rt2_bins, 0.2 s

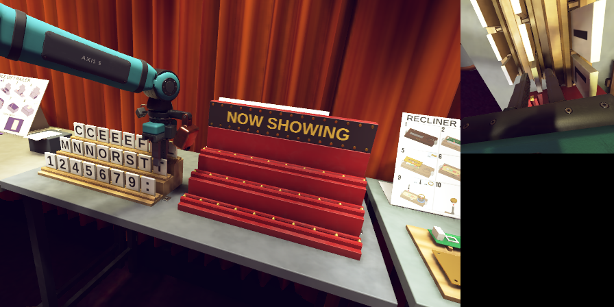R 454 -291 105, 0 0 -100, 98 -21 0, 26. Camera -261 -570 400, 94 9 -32, 12 -99 9

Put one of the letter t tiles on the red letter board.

0 128 128 128 128 128 128 255
